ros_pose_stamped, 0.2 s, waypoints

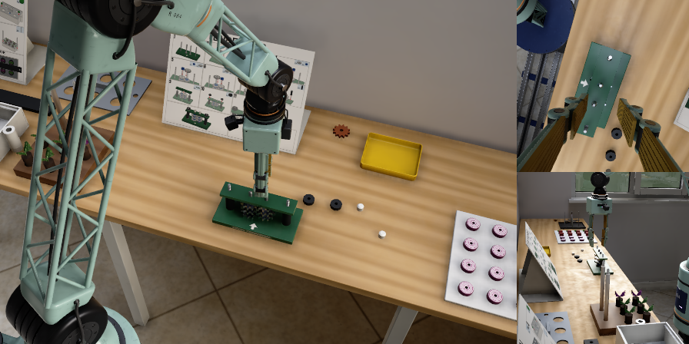R 544 -244 152, 1 0 -100, 98 19 1, 56. Base. Camera -313 -502 1265, 61 19 -77, 31 -95 1
pose: {position: {x: 0.5436, y: -0.2444, z: 0.1523}, orientation: {x: 0.638, y: 0.770, z: 0.002, w: 0.003}}
gripper: {position: 0.0557}
base: {forward: 0.0000, left: 0.0000, turn_left: 0.000}

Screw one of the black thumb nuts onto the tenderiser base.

pose: {position: {x: 0.5663, y: -0.2533, z: 0.1503}, orientation: {x: 0.517, y: 0.856, z: 0.002, w: -0.002}}
base: {forward: -0.0001, left: 0.0000, turn_left: 0.000}
